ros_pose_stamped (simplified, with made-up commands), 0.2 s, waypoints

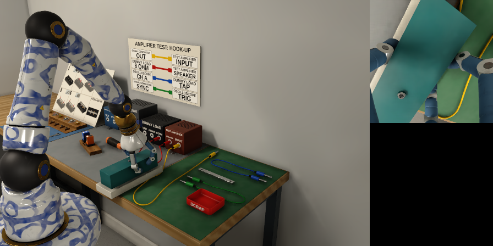R 448 182 61, 29 9 -95, 31 -95 0, 53, tips 0 -52 146, 16 16 142, -26 14 144. Base. Camera -19 -836 631, 50 79 -35, 84 -54 -1
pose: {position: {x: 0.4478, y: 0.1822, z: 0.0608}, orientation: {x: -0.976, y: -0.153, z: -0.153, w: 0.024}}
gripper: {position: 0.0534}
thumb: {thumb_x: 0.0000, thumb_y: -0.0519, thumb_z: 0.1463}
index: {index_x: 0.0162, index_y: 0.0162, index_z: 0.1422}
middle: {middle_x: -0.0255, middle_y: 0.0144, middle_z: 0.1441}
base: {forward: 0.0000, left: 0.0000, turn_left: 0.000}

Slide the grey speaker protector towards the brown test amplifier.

pose: {position: {x: 0.4747, y: 0.1852, z: 0.0607}, orientation: {x: -0.978, y: -0.136, z: -0.159, w: 0.021}}
gripper: {position: 0.0290}
thumb: {thumb_x: 0.0000, thumb_y: -0.0134, thumb_z: 0.1372}
index: {index_x: 0.0020, index_y: 0.0011, index_z: 0.1328}
middle: {middle_x: -0.0018, middle_y: 0.0012, middle_z: 0.1319}
base: {forward: 0.0000, left: -0.0001, turn_left: 0.000}
